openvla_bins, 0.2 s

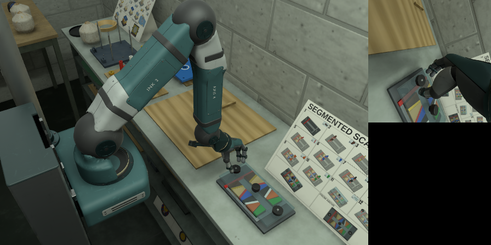R 181 145 1148, 26 85 46, 62 -52 59, 46, tips 15 17 124, 24 77 125, 6 77 125. Base. Camera 939, -2 -76 -65

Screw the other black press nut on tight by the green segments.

129 131 132 128 128 128 112 128 132 128 128 127 129 128 126 128 128 128 128
